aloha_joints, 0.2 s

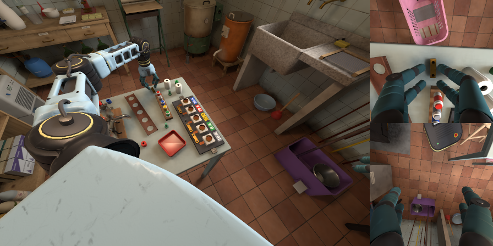R joints 112 77 -90 117 104 -106 -25, 388 -320 255, 0 0 -100, 38 93 0, 112, tips 19 -66 131, 19 66 131, -19 66 131, -19 -66 131. L joints 68 69 -73 62 -95 83 -36, 482 552 48, 0 0 -100, 88 -47 0, 21, tips 19 19 131, 19 -19 131, -19 -18 131, -19 19 131. Torso joints 712. Base. Head 35 57. Camera 110 41 548, 44 31 -84, 57 -82 0
[1.182, 1.209, -1.279, 1.090, -1.659, 1.446, -0.626, 0.19, 0.019, 0.019, 0.131, 0.019, -0.019, 0.131, -0.019, -0.018, 0.131, -0.019, 0.019, 0.131, 1.948, 1.342, -1.567, 2.049, 1.822, -1.858, -0.441, 1.00, 0.019, -0.066, 0.131, 0.019, 0.066, 0.131, -0.019, 0.066, 0.131, -0.019, -0.066, 0.131, 0.712, 0.000, 0.000, 0.000, 0.610, 0.995]

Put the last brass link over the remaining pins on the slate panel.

[1.180, 1.207, -1.280, 1.087, -1.659, 1.443, -0.626, 0.19, 0.019, 0.018, 0.131, 0.019, -0.018, 0.131, -0.019, -0.019, 0.131, -0.019, 0.018, 0.131, 1.948, 1.342, -1.567, 2.049, 1.822, -1.858, -0.441, 1.00, 0.019, -0.066, 0.131, 0.019, 0.066, 0.131, -0.019, 0.066, 0.131, -0.019, -0.066, 0.131, 0.712, 0.000, 0.000, 0.000, 0.610, 0.995]
